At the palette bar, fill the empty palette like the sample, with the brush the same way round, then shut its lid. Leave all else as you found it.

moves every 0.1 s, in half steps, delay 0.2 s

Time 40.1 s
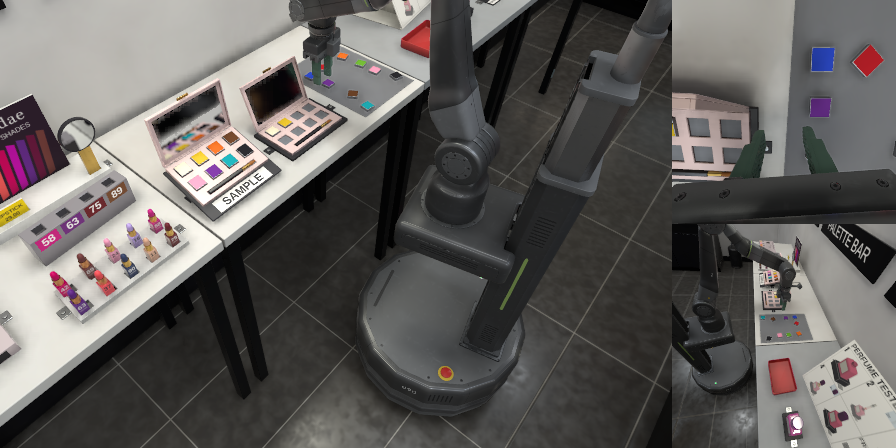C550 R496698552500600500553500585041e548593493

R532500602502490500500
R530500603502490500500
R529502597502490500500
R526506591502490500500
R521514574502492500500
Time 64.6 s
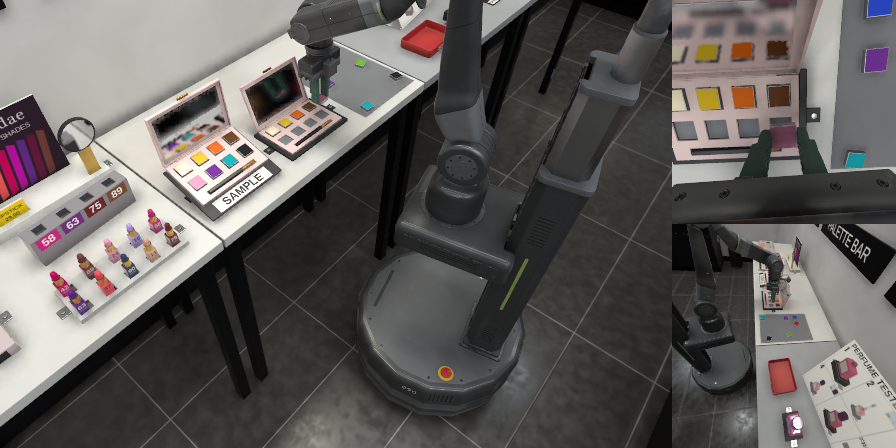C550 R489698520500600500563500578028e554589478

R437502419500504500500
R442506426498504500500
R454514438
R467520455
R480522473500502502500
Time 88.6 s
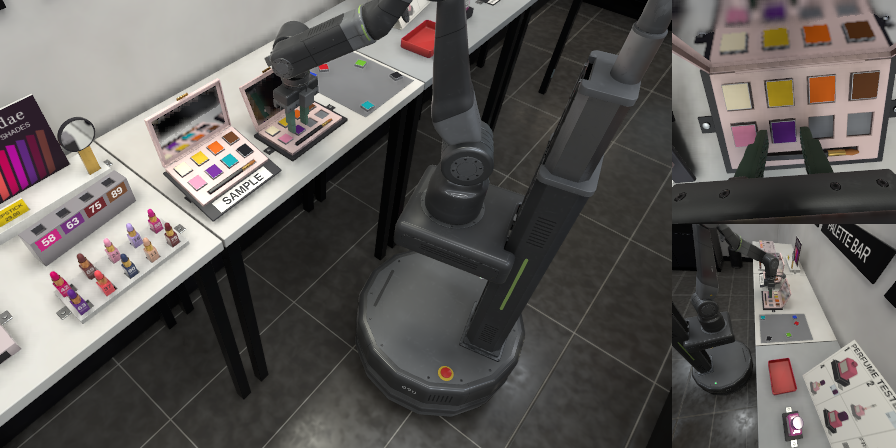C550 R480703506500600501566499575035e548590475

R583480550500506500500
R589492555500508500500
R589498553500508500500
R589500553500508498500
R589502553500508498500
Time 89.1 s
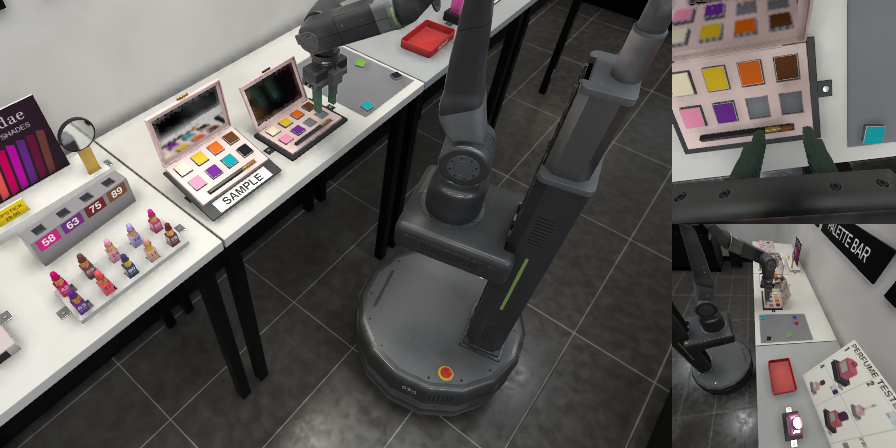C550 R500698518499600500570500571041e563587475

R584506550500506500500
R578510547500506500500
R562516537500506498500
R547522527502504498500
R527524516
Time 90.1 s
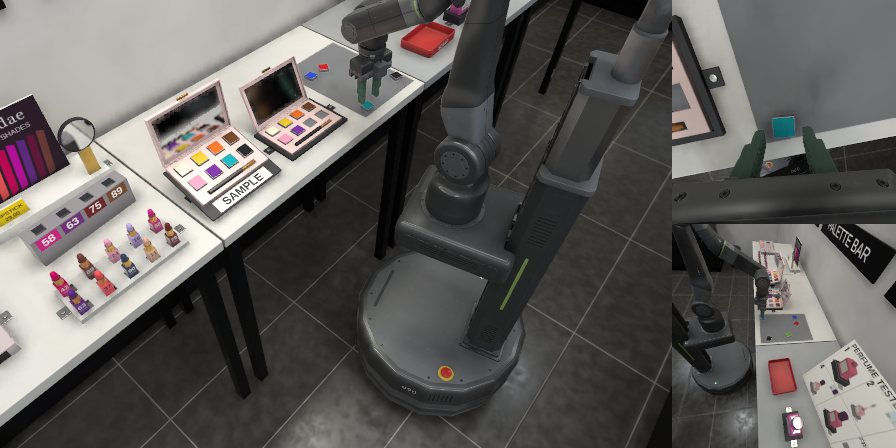C550 R525704533500600500575500566041e568587477

hold
hold
hold
R500500500
hold
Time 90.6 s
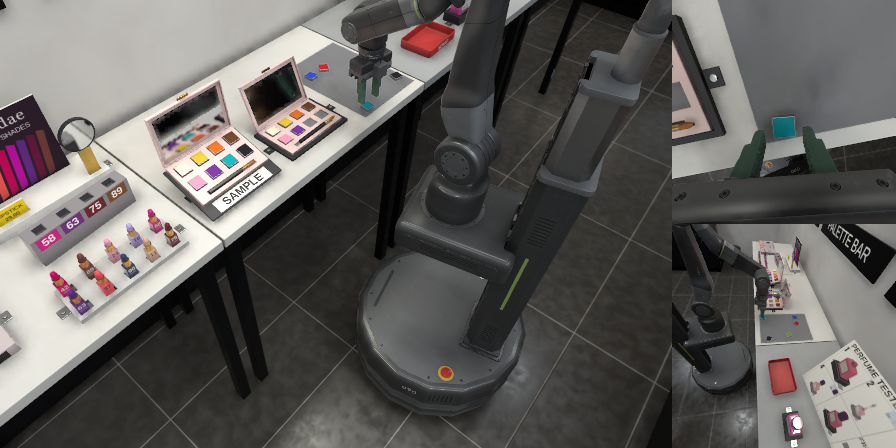C550 R525704533500600500575500566041e568587477

hold
R500500500
hold
hold
hold
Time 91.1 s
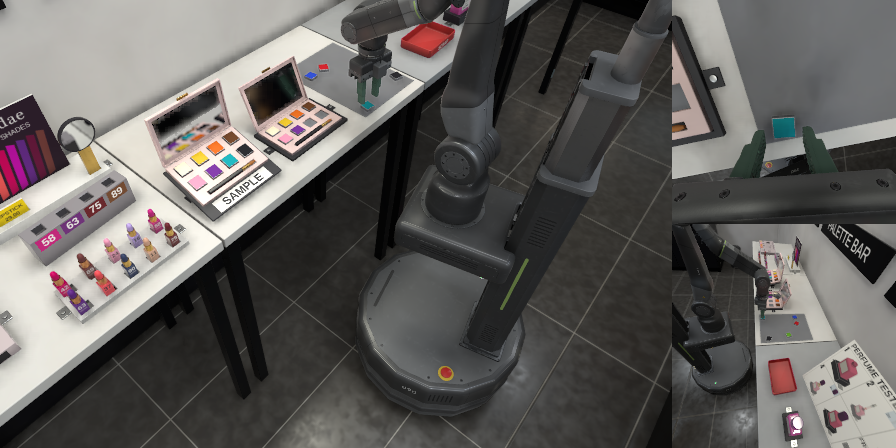C550 R525704534500600500575500566041e568587477

hold
hold
R500508500
R500518500500502500500
R500524500
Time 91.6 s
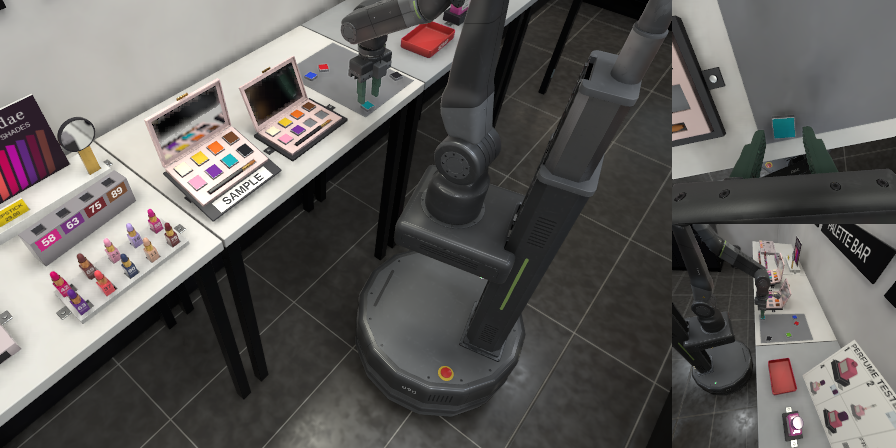C550 R525705534500600500575500566041e568587477

R500522500
R502518500
R502510498
R500504498
hold
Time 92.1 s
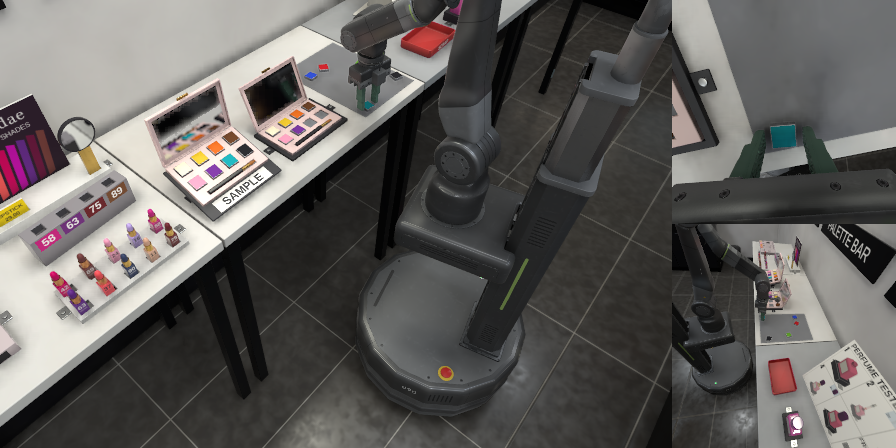C550 R525710534500600500576500566041e564587480

R500500500
R502500500500500500485
hold
hold
hold
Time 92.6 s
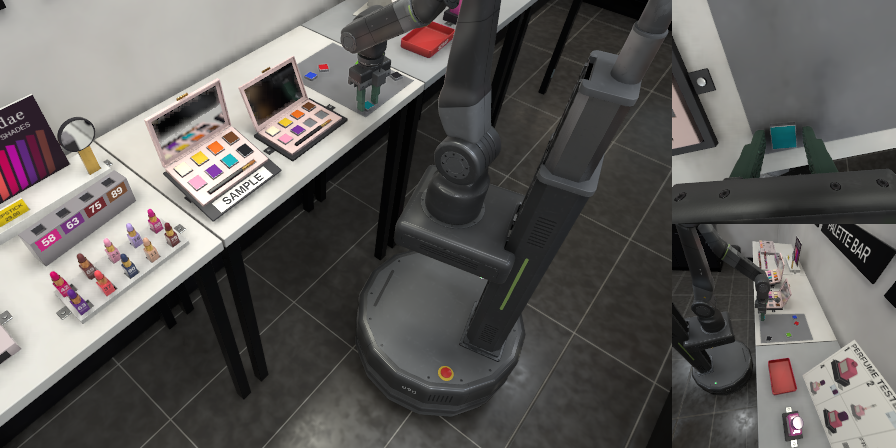C550 R525710534500600500576500566041e564587480

hold
hold
hold
hold
hold
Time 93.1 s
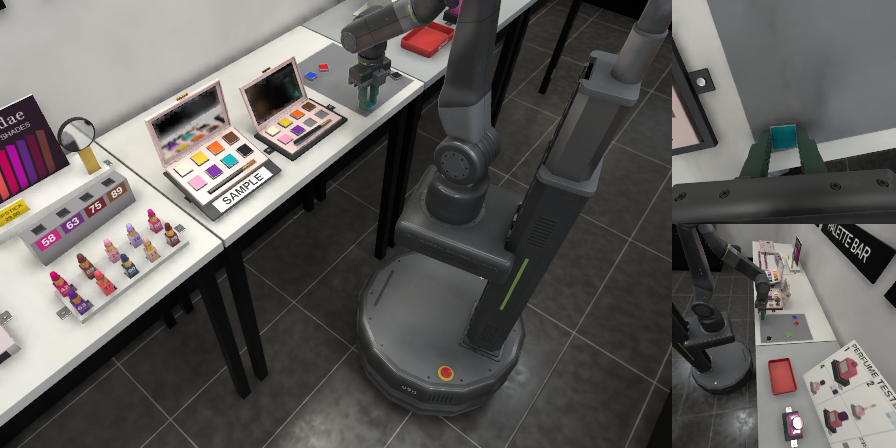C550 R525710534500600500576500566028e564587480

hold
hold
hold
hold
hold
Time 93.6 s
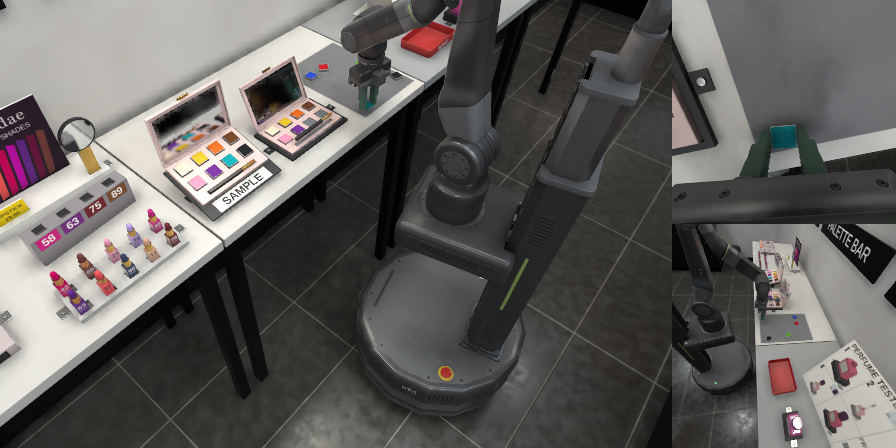C550 R525710534500600500576500566028e564587480

hold
hold
hold
hold
R500486500
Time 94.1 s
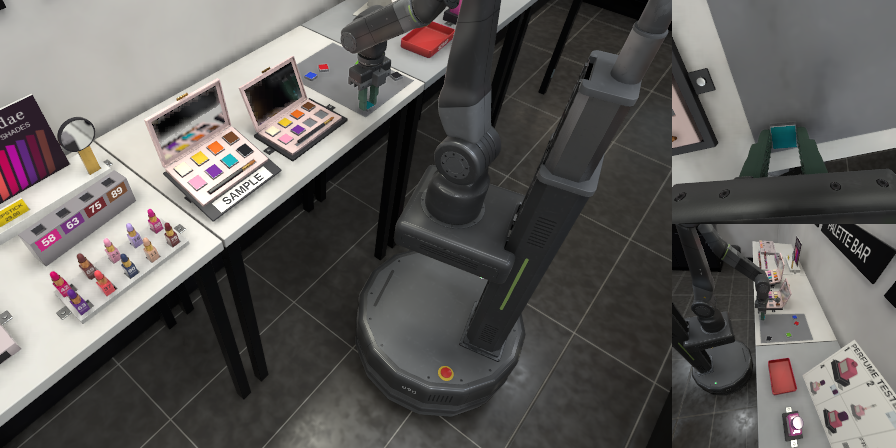C550 R525710534500600500576500566028e564587480

R496470499
R482452489500498500500
R462442479500496500500
R438454467500494500500
R419476458500492500500
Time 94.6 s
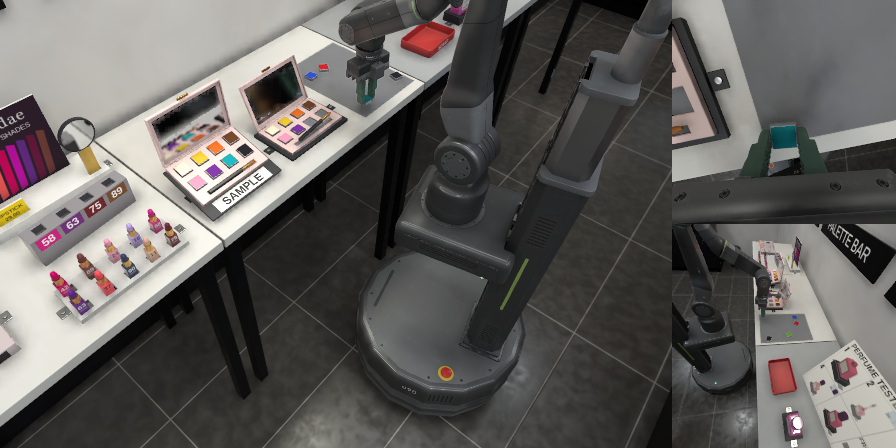C550 R521701532500600500575500567028e569587476

R406492452498490500500
R406498452498490500500
R410504453500490502500
R416510456500490502500
R432516466
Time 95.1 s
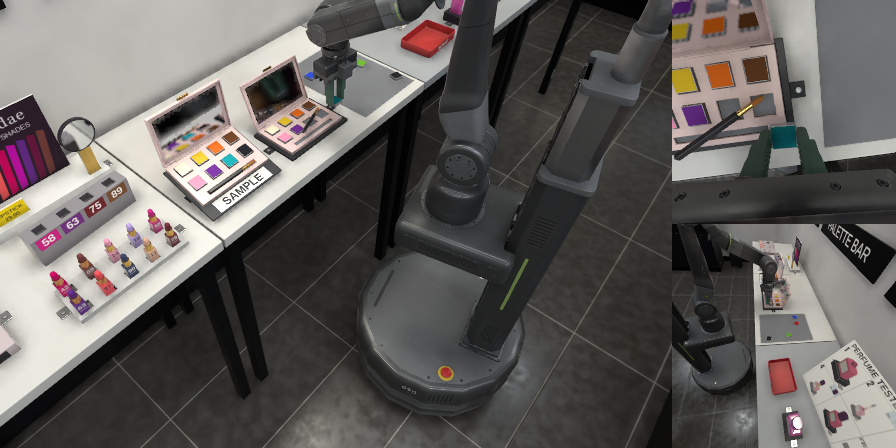C550 R498698520500600500569499573028e560588476

R450522475498496500500
R473524484
R489520492500498502500
R498510498
hold
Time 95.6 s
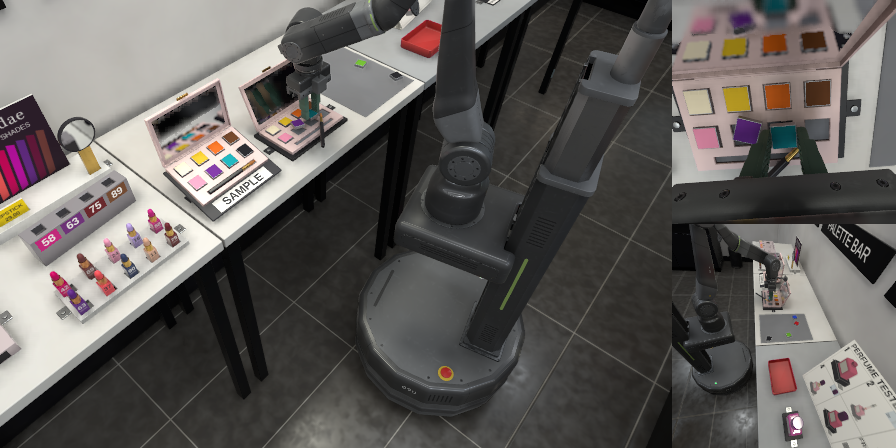C550 R486704513500600500566500575028e551590477

hold
hold
hold
hold
hold
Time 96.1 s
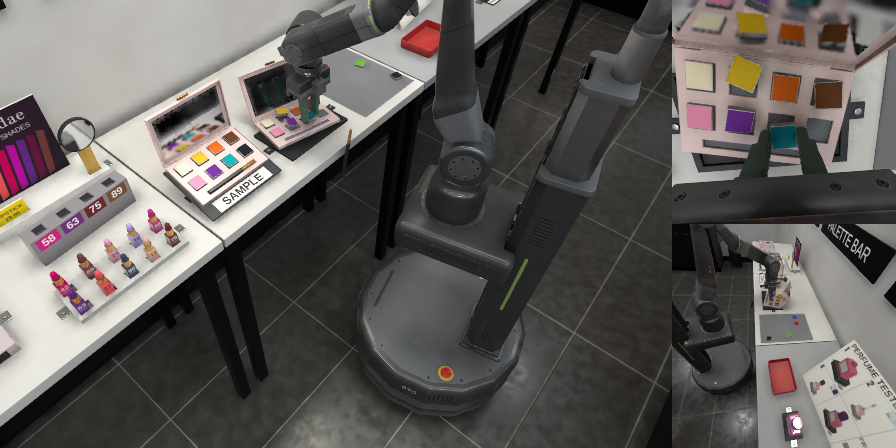C550 R486704514500600500566500575028e550590477

hold
hold
hold
hold
hold
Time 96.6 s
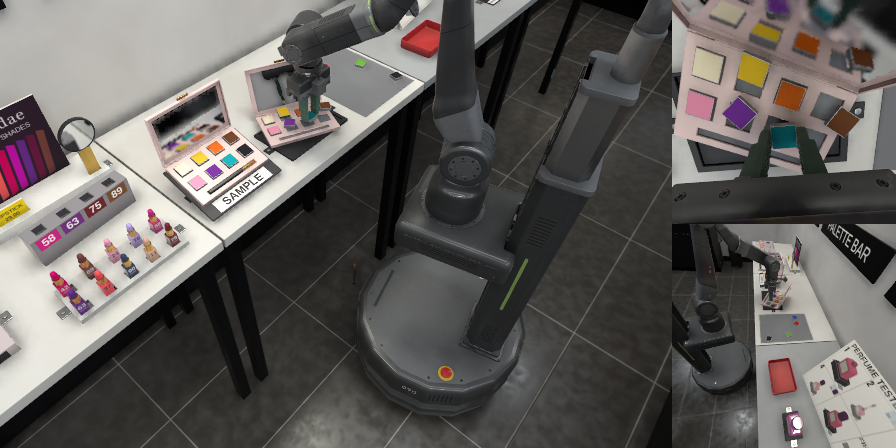C550 R486704514500600500566500575028e550590477

hold
hold
hold
hold
hold
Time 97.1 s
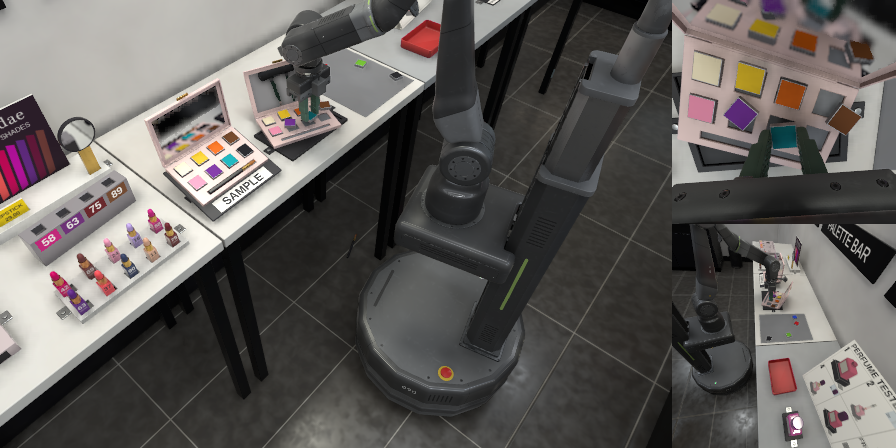C550 R486704514500600500566500575028e550590477

hold
hold
hold
hold
hold
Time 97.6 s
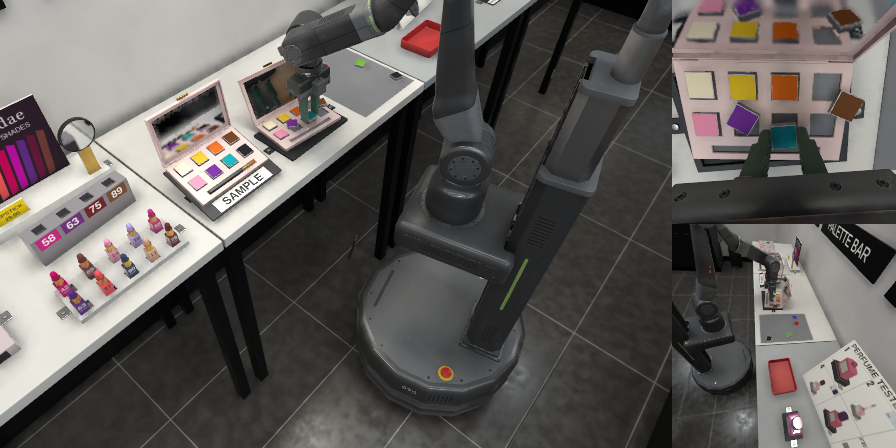C550 R486704514500600500566500575028e550590477

hold
hold
hold
hold
hold
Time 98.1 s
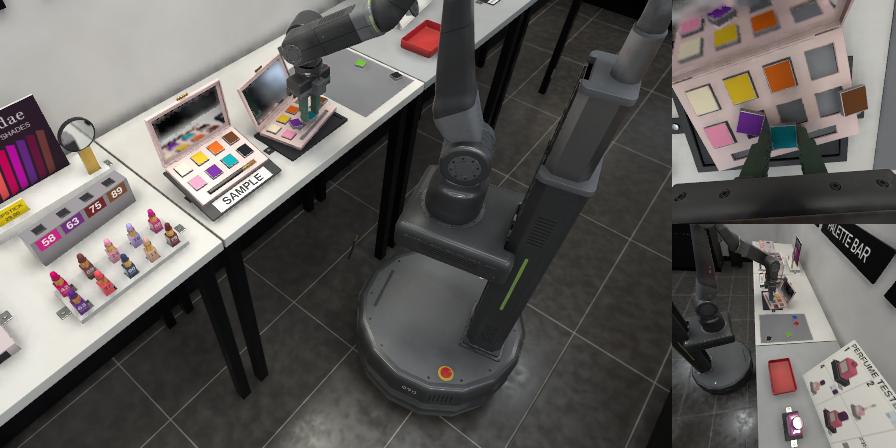C550 R486704514500600500566500575028e550590477

hold
hold
hold
hold
hold
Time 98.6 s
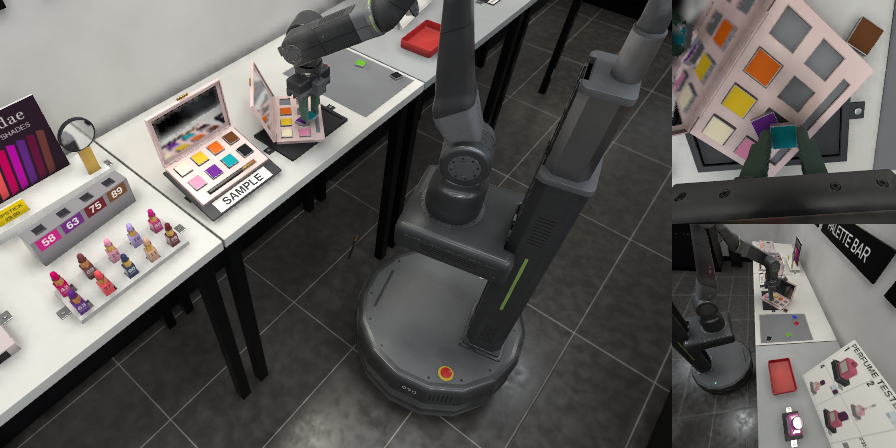C550 R486704514500600500566500575028e550590477

hold
hold
hold
hold
hold
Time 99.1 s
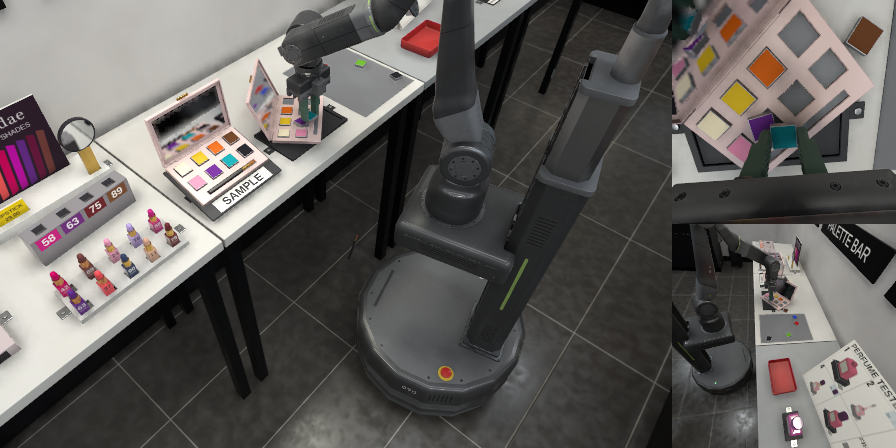C550 R486704514500600500566500575028e550590477

hold
hold
hold
hold
hold
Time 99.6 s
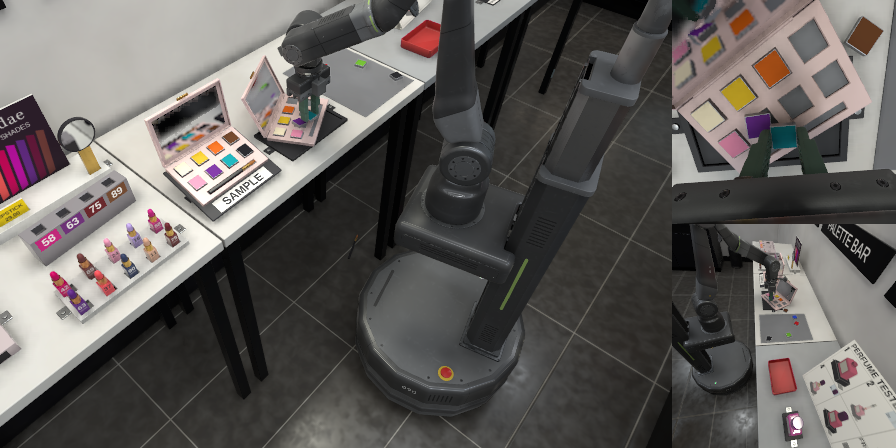C550 R486704514500600500566500575028e550590477

hold
hold
hold
hold
hold
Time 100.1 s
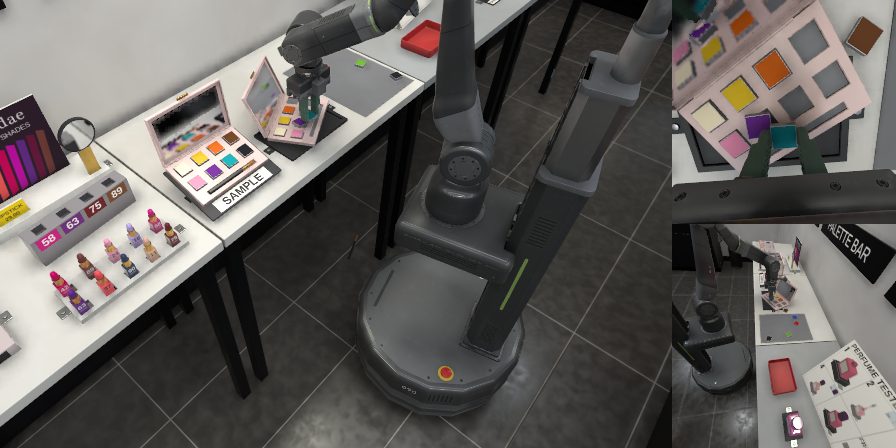C550 R486704514500600500566500575028e550590477

hold
hold
hold
hold
hold
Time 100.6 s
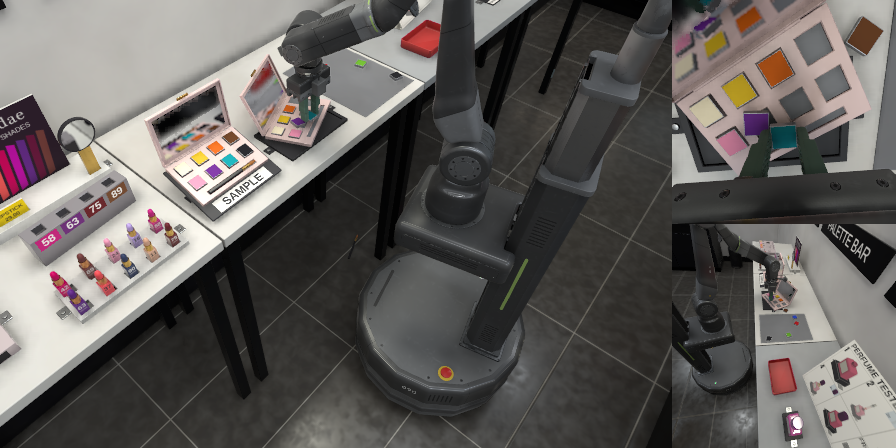C550 R486704514500600500566500575028e550590477

hold
hold
hold
hold
hold
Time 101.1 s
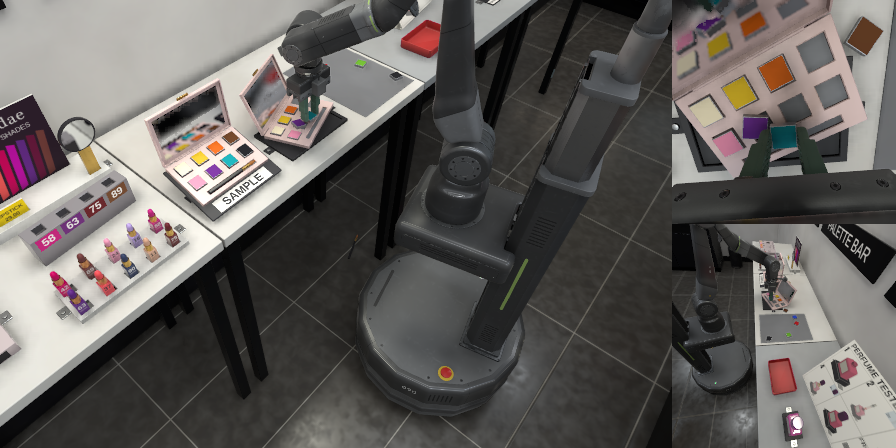C550 R486704514500600500566500575028e550590477

hold
hold
hold
hold
hold
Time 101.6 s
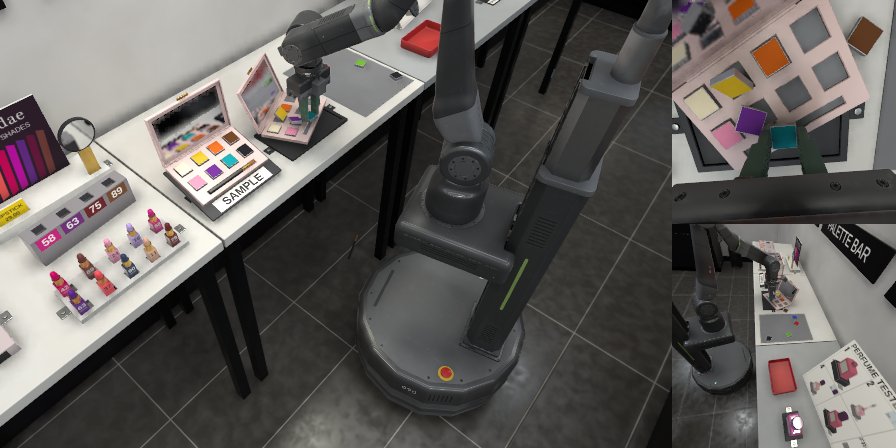C550 R486704514500600500566500575028e550590477

hold
hold
hold
hold
hold
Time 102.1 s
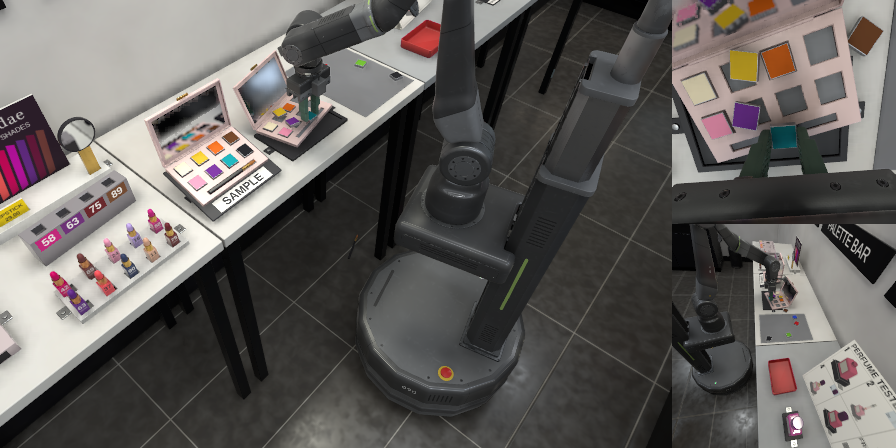C550 R486704514500600500566500575028e550590477

hold
hold
hold
hold
hold
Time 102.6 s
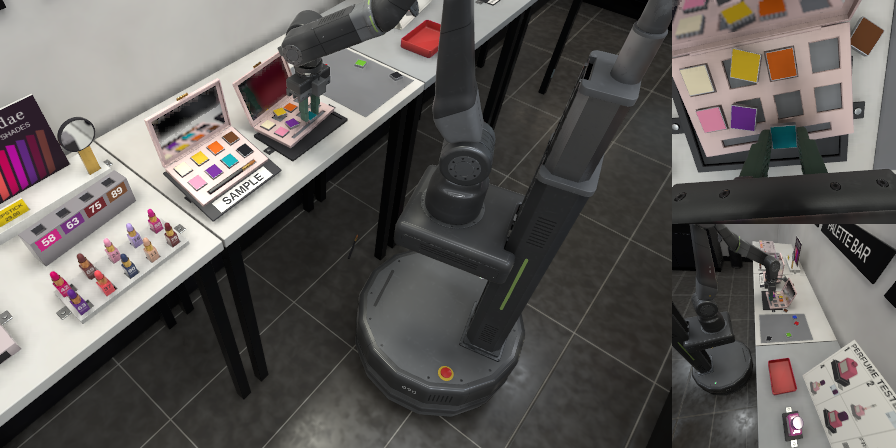C550 R486704514500600500566500575028e550590477

hold
hold
hold
hold
hold
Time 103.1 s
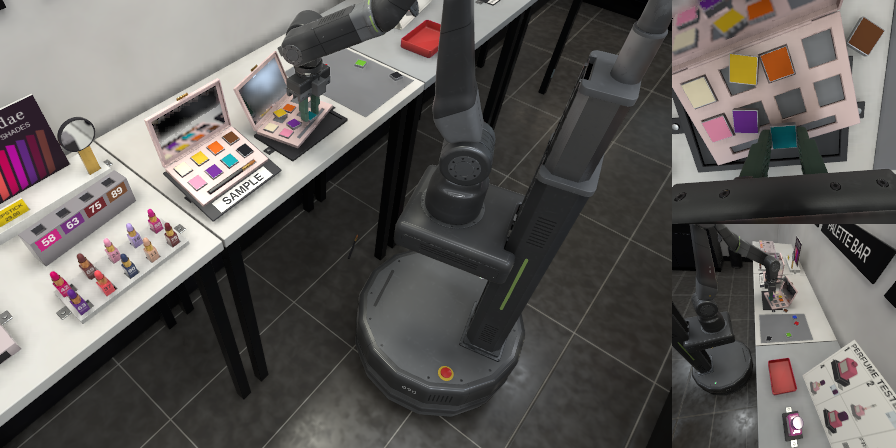C550 R486704514500600500566500575028e550590477

hold
hold
hold
hold
hold
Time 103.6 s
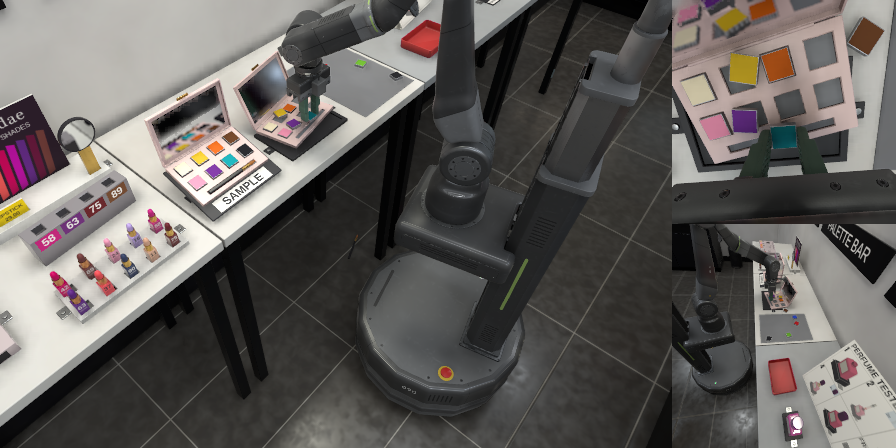C550 R486704514500600500566500575028e550590477

hold
hold
hold
hold
hold
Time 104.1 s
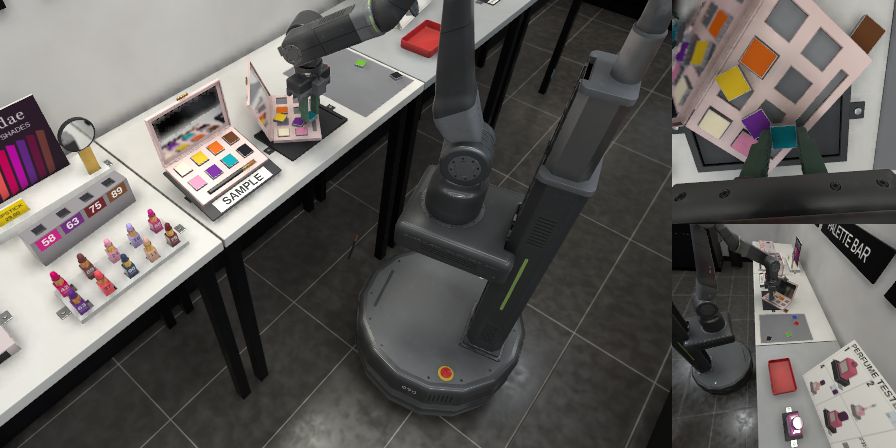C550 R486704514500600500566500575028e550590477

hold
hold
hold
hold
hold
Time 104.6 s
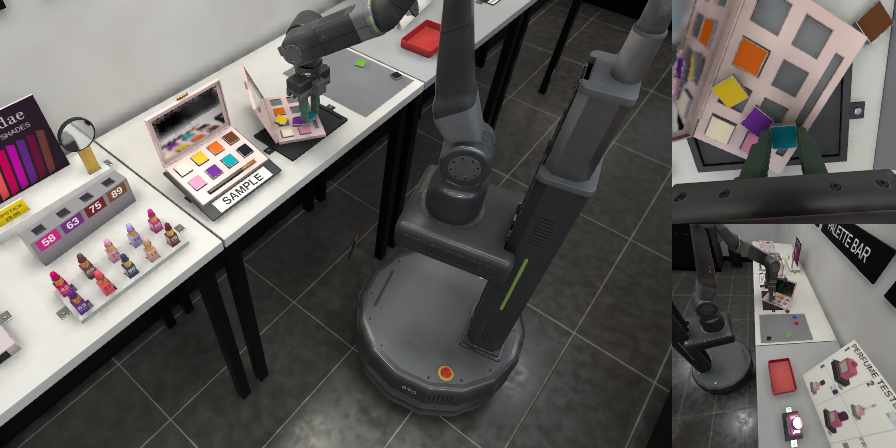C550 R486704514500600500566500575028e550590477

hold
hold
hold
hold
hold
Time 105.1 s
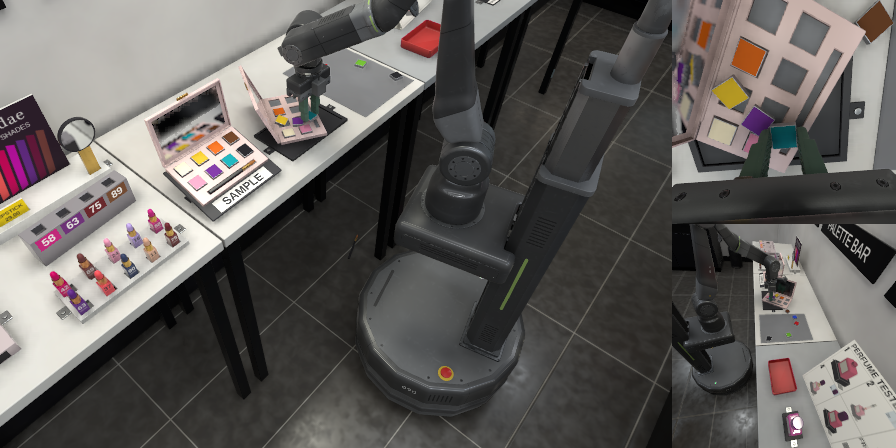C550 R486704514500600500566500575028e550590477

hold
hold
hold
R502502500
R502506500
R500508500
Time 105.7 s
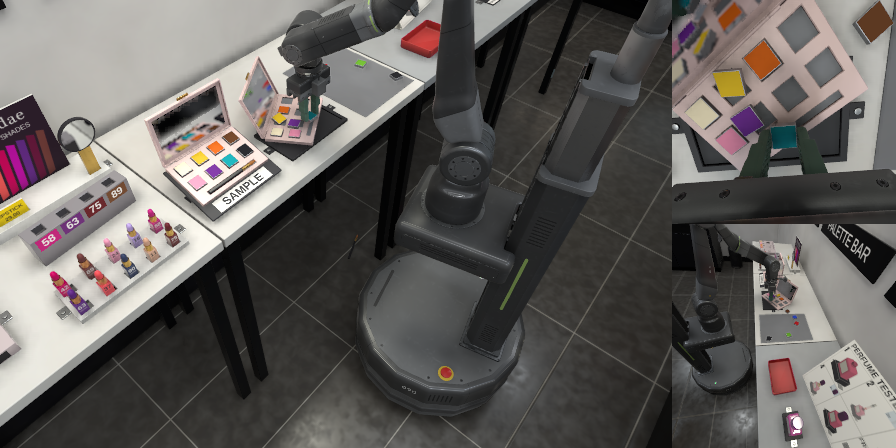C550 R486704514500600500566500575028e550590477

R500508498
R502508498
R502508500
R502508500
R502510500
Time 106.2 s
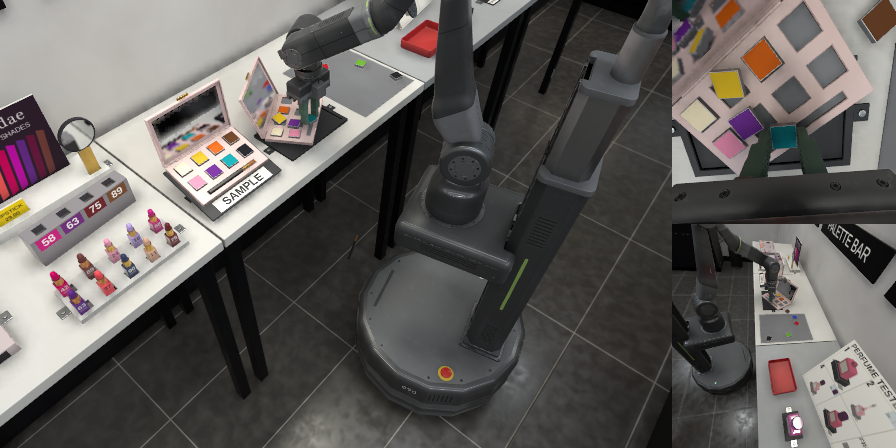C550 R486706513500600500566500575028e549590477

R500500500
hold
hold
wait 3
R504486499
R507472503498500500500
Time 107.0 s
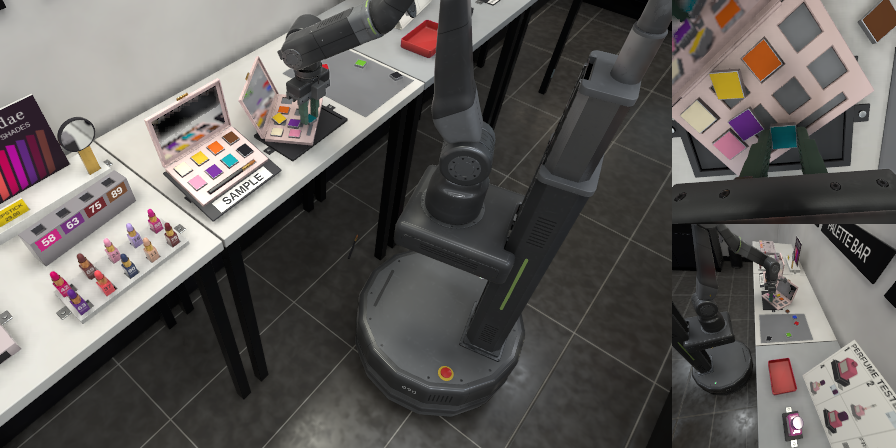C550 R485706513500600500566500575028e549591477

R526462514
R553462526
R576472537
R590490543
R594500548
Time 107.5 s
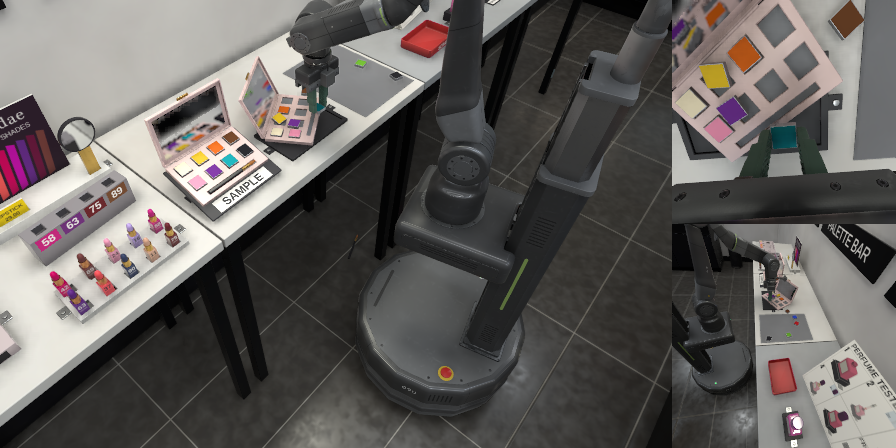C550 R496698518500600499566501575028e559588476

R594504548
R592508545
R583516540
R563528531
R542536522
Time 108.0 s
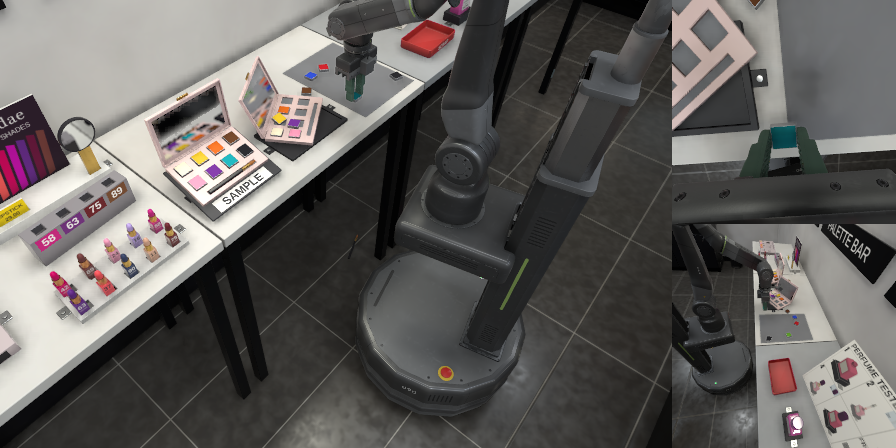C550 R519700531499600499566501575028e569587475

R520534511
R507524503
R502512500
hold
hold
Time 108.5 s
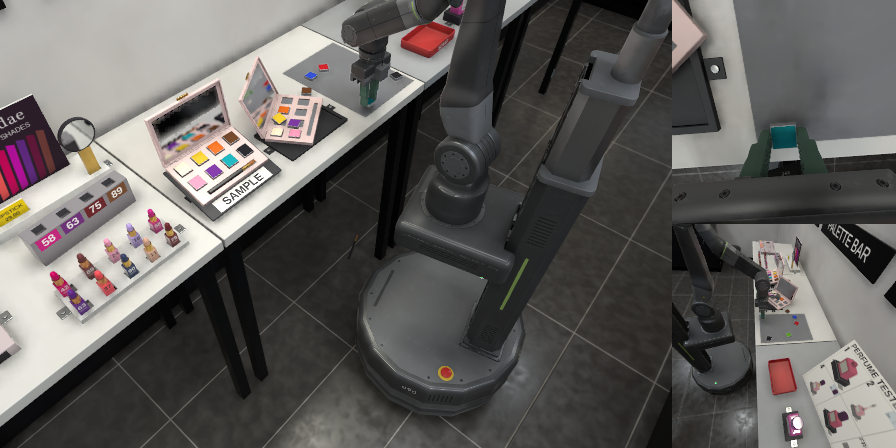C550 R525707534500600499566501575028e566587479

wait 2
R500508500
R500516500
R500516500
R500508498500500500513
hold
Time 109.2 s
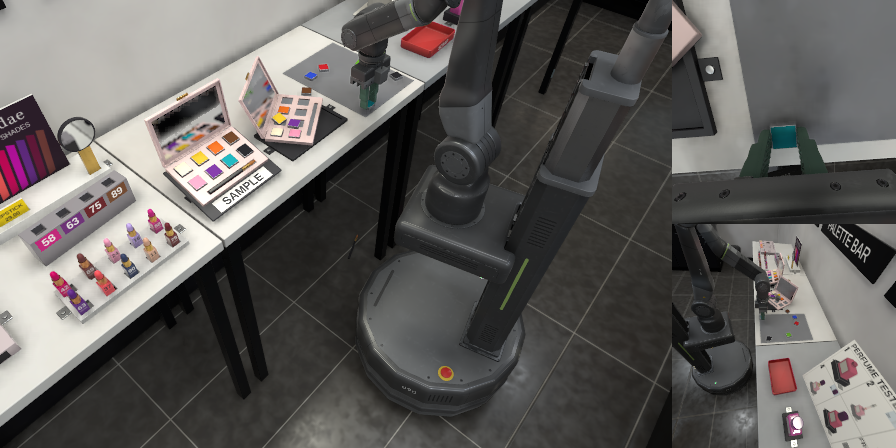C550 R525710534500600499566501575028e565587480

hold
R500500500
hold
hold
hold
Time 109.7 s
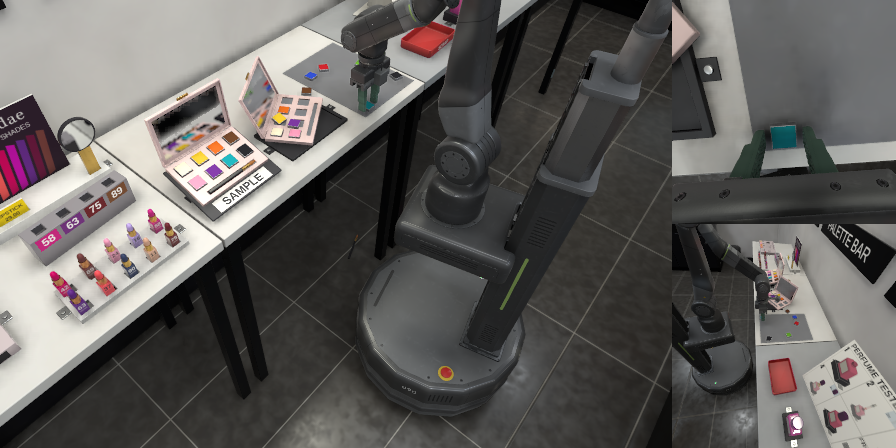C550 R525710534500600499566501575041e564587480

hold
R502492500
R502484500
R502472498
R500460500500502500540
R505446503500514500540
R509436509500528500540
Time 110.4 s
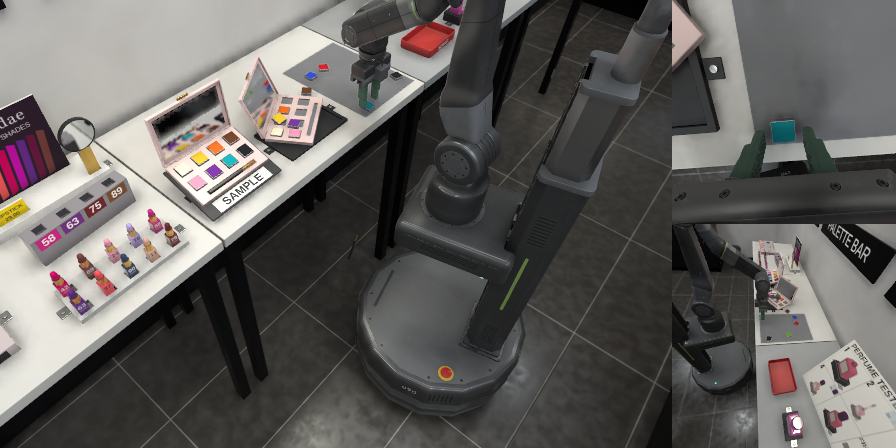C550 R525705534500600499566501575041e568587477

R518434513500544500540
R527438520500558500529
R534442527500566498500
R539446532500566498500
R542452534500566500500
